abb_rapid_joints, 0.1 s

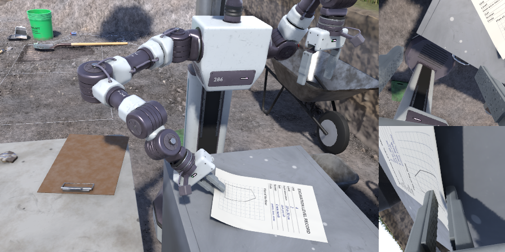R joints 82 56 -89 96 -45 23 -31, 556 -170 815, 17 73 -67, -15 -65 -74, 14. L joints 161 14 -136 106 -51 60 -170, 428 127 1096, 0 0 -100, 29 -96 0, 104. Torso joints 582. Camera 1175 -456 1432, -82 24 -52, 24 97 6
T_ROB_R: MoveAbsJ [81.8,56.1,-89.1,95.8,-44.6,23.0,-31.1], vmax, fine, tool0;
T_ROB_R: g_MoveTo 13.6;
T_ROB_L: MoveAbsJ [161.4,14.5,-136.4,105.6,-51.0,59.6,-169.6], vmax, fine, tool0;
T_ROB_L: g_MoveTo 104.0;
Set_torso [581.5];

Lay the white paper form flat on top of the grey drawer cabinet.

T_ROB_R: MoveAbsJ [82.0,57.0,-89.1,95.6,-45.1,24.0,-31.9], vmax, fine, tool0;
T_ROB_R: g_MoveTo 17.5;
